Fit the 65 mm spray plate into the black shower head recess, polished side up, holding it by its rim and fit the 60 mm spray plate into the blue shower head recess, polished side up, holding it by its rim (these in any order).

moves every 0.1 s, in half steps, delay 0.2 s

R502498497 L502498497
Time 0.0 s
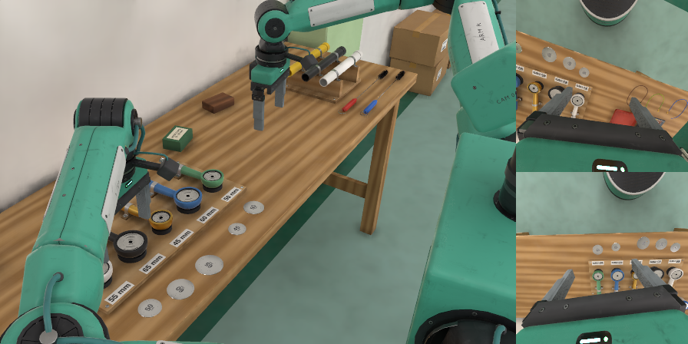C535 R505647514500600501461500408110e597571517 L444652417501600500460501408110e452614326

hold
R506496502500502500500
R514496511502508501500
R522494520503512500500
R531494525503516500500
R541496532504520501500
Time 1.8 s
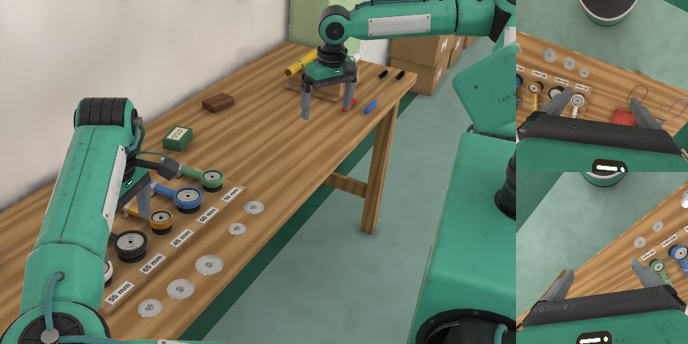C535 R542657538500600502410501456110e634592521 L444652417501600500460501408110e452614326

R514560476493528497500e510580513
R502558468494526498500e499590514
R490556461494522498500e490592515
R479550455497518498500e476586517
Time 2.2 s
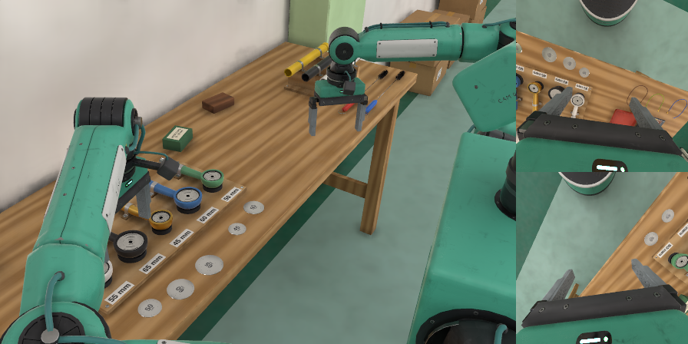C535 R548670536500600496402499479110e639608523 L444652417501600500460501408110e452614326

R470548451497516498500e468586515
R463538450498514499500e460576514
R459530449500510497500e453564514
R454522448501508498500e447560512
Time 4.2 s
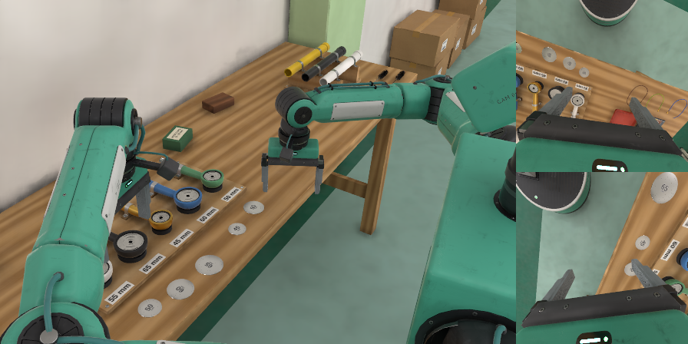C535 R520690503500600500400500506110e608643530 L444652417501600500460500408110e452614326

R502496494
hold
R502496497
hold
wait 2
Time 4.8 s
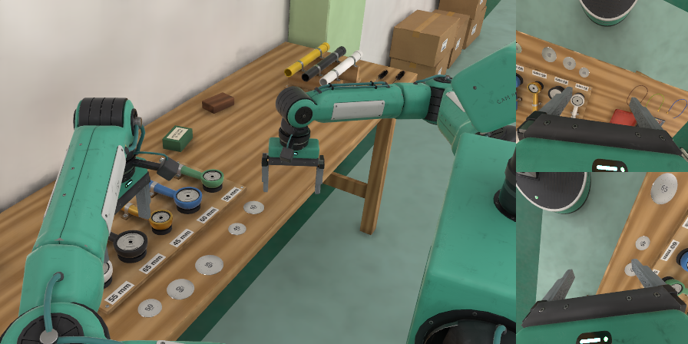C535 R520689503500600500400500506110e608643530 L444652417501600500460500408110e452614326

R484504485500508500467 L499496492
R464512471502516501500 L495494483
R444522461503520500500 L488492470
R432528451501520498500 L484488456
R424530444500518500500 L478484447
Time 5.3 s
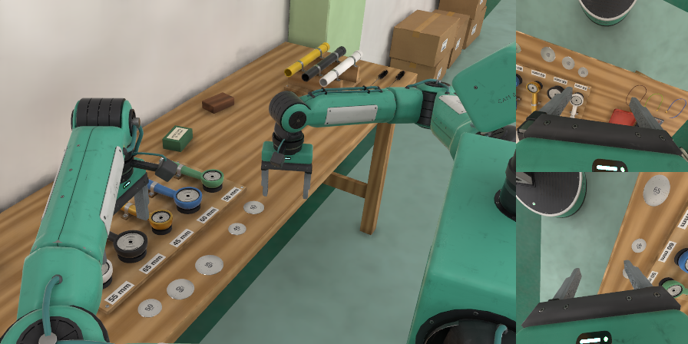C535 R515691499500600500401500514077e603646530 L443651415500600500460500408110e452614325

R423530443502518501500 L479480443
R421530445502518501500 L478480441
R421532445502518501500e408532465 L478480441
R421534445502518501500e410526462 L480482445
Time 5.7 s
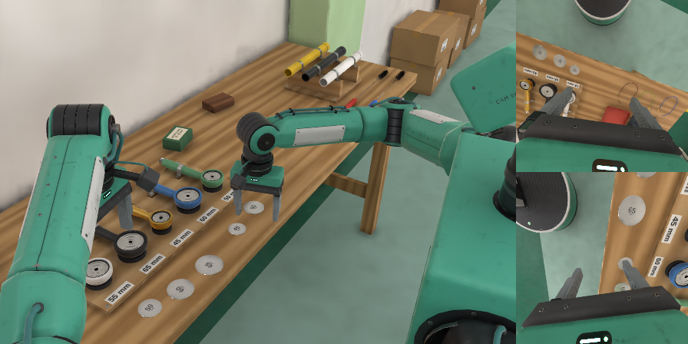C535 R496700487501600500405501530077e579658524 L437648402500600501460501408110e452613313

R426534448502518501500 L482486455e506484464
R437536454500520503500 L488490467e507476472
R450538463500520503500 L493492479e505482484
R464536474500518500500 L500494490
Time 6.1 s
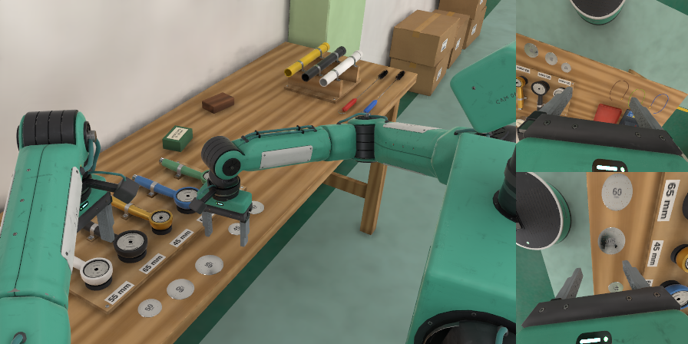C535 R479708476501600500410500543077e562663515 L433645392500600501460501408110e453609304

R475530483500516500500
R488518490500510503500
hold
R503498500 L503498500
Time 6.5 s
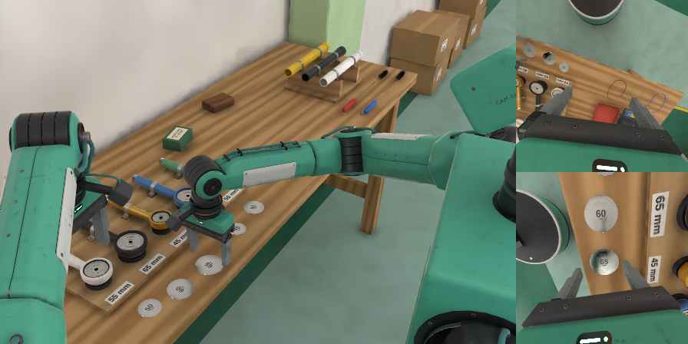C535 R473715471500600500416500553077e556668510 L433644391500600500460501408110e453608303

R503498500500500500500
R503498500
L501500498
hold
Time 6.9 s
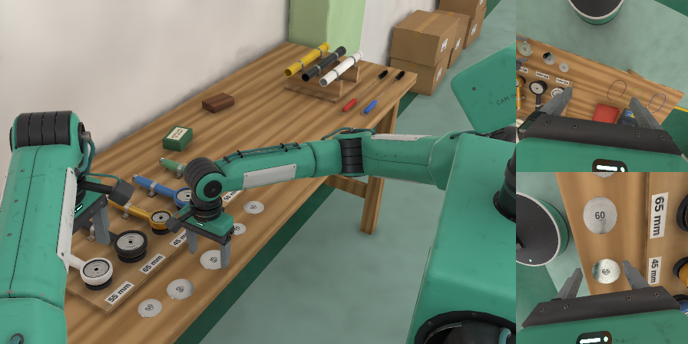C535 R473715471500600500416500554077e557668511 L433644391500600500460500408110e453608303

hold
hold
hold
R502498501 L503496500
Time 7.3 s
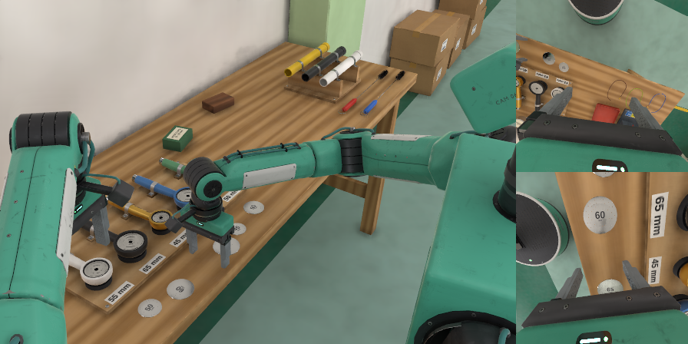C535 R473715471500600500416500554077e557668511 L433645391500600500460500408110e453608303

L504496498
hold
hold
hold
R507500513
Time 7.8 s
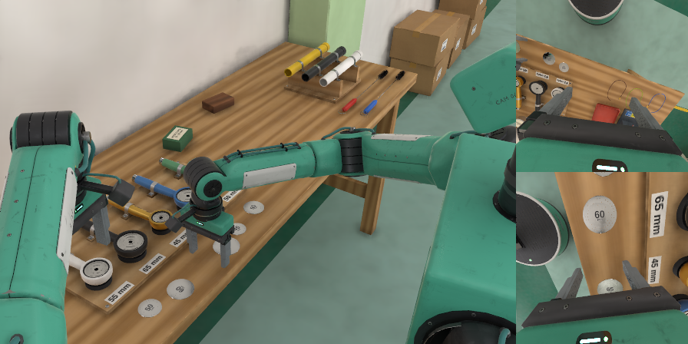C535 R473715472500600500416500554077e557668511 L433644391500600500460500408110e453608303

R516502528
R524502540
R530502549
R528502548
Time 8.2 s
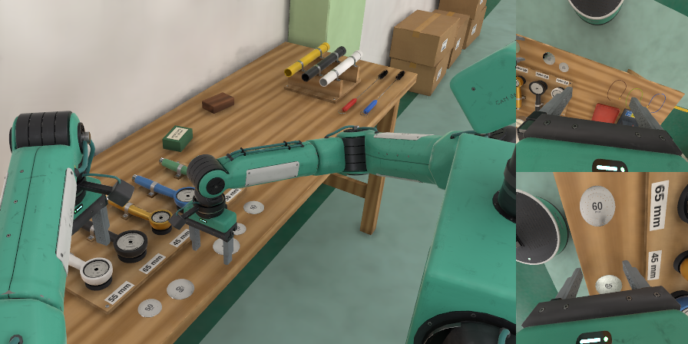C535 R475715476500600500415500553077e559667512 L433644391500600500460501408110e453608303

R525502543
R518502535
R516502528
R509500515
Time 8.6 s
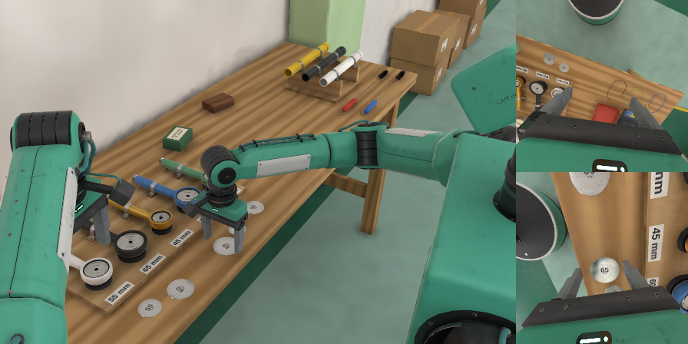C535 R481716486500600500415500553077e567666516 L433644391500600500460500408110e453608303

hold
hold
hold
hold
R502510501
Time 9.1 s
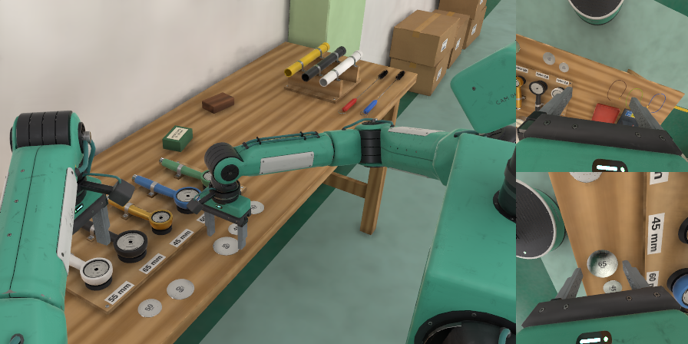C535 R482716489500600500416500553077e570666518 L433644391500600500460500408110e453608303

R502522501
R501524498
R501518498
R501510498
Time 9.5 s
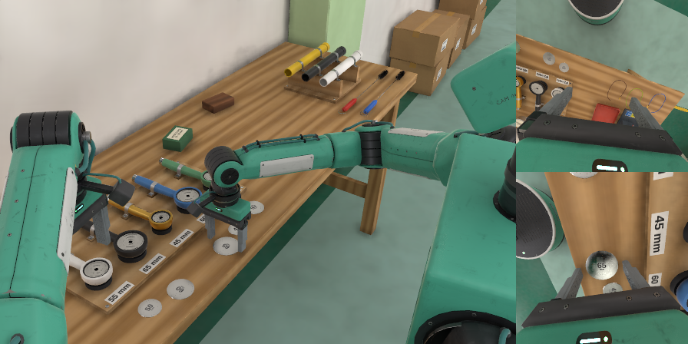C535 R482720489500600500416500554077e570667517 L433644391500600500460500408110e453608303

Re496496499
hold
hold
R505502497498500499496
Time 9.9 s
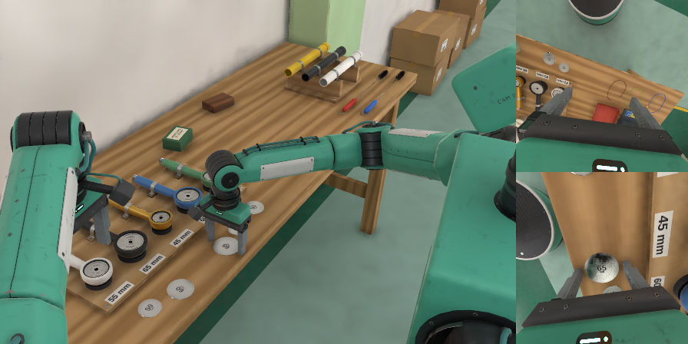C535 R482721489500600500416499554077e570667517 L433644391500600500460500408110e453608303

R511500493
R520500488
R525502484501500498496
R529502483
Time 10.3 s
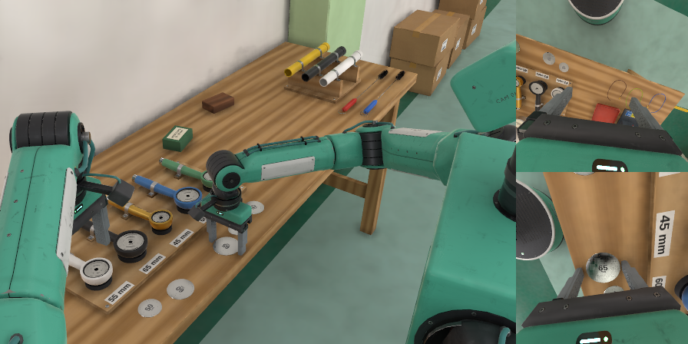C535 R483721489499600500416500554073e571667517 L433644391500600500460500408110e453608303

R532500479498500499496
R528500481
R524502486498500499496
R516502490500500500500
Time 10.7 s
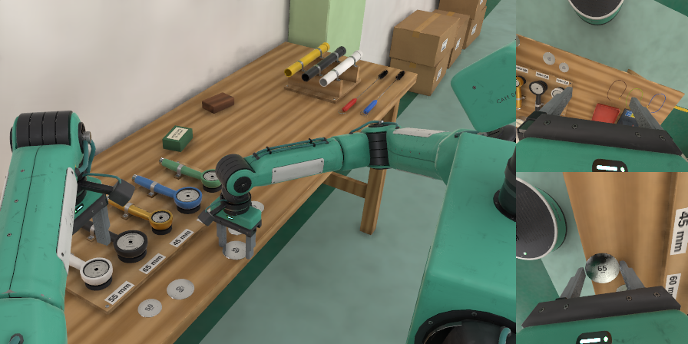C535 R489721485499600500416499554066e575667518 L433644391500600500460500408110e453608303

R511504493502500501496
hold
R503504500502500501500
R501504498
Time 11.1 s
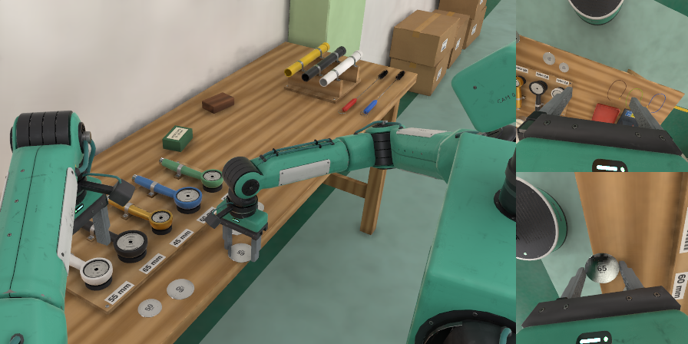C535 R491721483498600501416498554064e577667519 L433644391500600500460500408110e453608303

hold
R501492498500500497500
R498478499497500495500
R484460498
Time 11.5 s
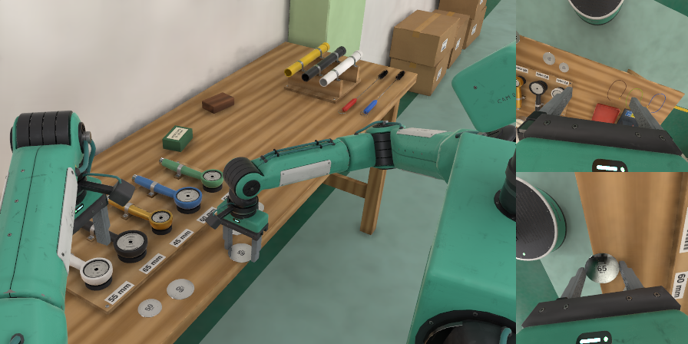C535 R491721483498600501416498554064e577667519 L433644391500600500460500408110e453608303

R467444497
R451430494e442476492
R438424494
R425432491
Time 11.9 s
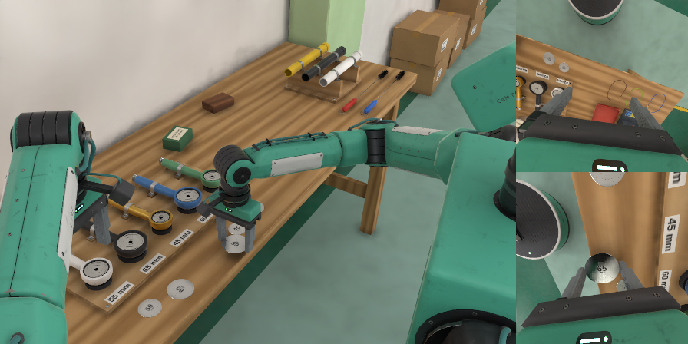C535 R486712483500600500416500554064e573666519 L433644391500600500460500408110e453608303

R416444489
R406462489
R401478490
R399488488
